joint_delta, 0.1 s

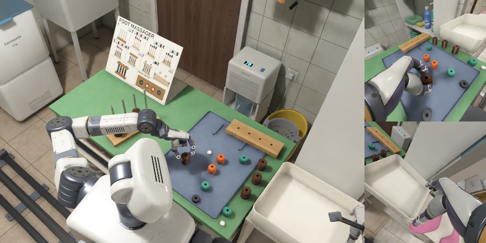R joints -33 69 76 117 86 -97 7, 354 -518 272, 0 0 -100, 100 0 0, 96, tips 15 -12 123, 21 106 124, 4 106 125, -13 107 122, -28 104 102. L joints 58 54 -65 120 77 -52 38, 459 70 100, -26 -42 -87, -85 53 0, 29, tips 15 -24 124, 24 -67 126, 6 -69 125, -10 -40 60, -21 -40 55. Torso joints 673. Base. Camera -203 -269 1186, 57 31 -76, 48 -88 0

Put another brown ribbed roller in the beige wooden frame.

L530537537454621466395485t501489498i500504499m500506498r500500497l500500498 B500500500
